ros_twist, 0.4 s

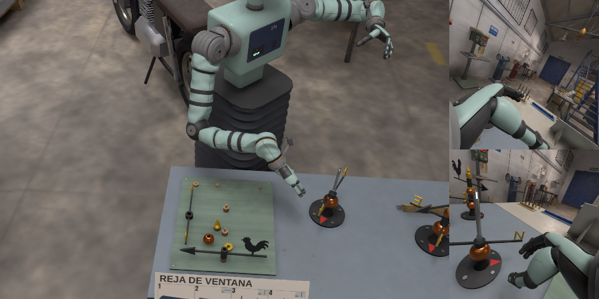R 497 -220 909, 21 46 -86, 92 -40 1, 38, tips 13 14 104, 20 65 106, 6 65 105. L 451 118 1322, 13 -94 -31, -99 -13 -3, 81, tips 13 10 103, 18 -89 104, 3 -89 105. Base. Camera 1112 -1195 2124, -52 51 -68, 67 74 4

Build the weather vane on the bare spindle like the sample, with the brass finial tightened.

right_twist: {linear: {x: -0.160, y: -0.163, z: -0.030}, angular: {x: 0.00, y: -0.01, z: -0.72}}
right_gripper: {position: 0.038}
right_thumb: {thumb_x: 0.000, thumb_y: 0.000, thumb_z: 0.000}
right_index: {index_x: 0.000, index_y: 0.000, index_z: 0.000}
right_middle: {middle_x: 0.000, middle_y: 0.000, middle_z: 0.000}
left_twist: {linear: {x: 0.001, y: 0.000, z: 0.000}, angular: {x: 0.00, y: 0.00, z: 0.00}}
left_gripper: {position: 0.081}
left_thumb: {thumb_x: 0.000, thumb_y: 0.000, thumb_z: 0.000}
left_index: {index_x: 0.000, index_y: 0.000, index_z: 0.000}
left_middle: {middle_x: 0.000, middle_y: 0.000, middle_z: 0.000}
cmd_vel: {linear: {x: 0.000, y: 0.000}, angular: {z: 0.000}}
